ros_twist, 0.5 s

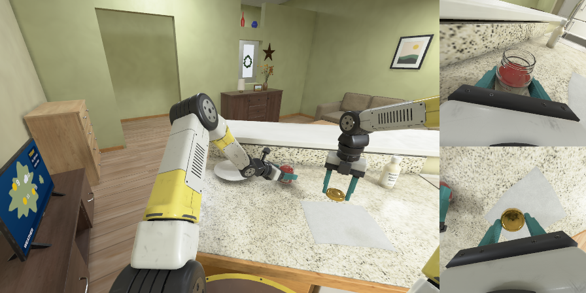R 587 -234 96, 0 0 -100, -34 -94 0, 60. L 778 -88 39, 60 -71 -37, -77 -64 0, 71. Camera -46 24 526, 88 24 -42, 27 -96 0

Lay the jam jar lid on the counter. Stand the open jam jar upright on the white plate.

right_twist: {linear: {x: -0.066, y: -0.056, z: -0.142}, angular: {x: 0.00, y: 0.00, z: 0.00}}
right_gripper: {position: 0.050}
left_twist: {linear: {x: 0.000, y: -0.001, z: 0.000}, angular: {x: 0.00, y: 0.00, z: 0.00}}
left_gripper: {position: 0.061}
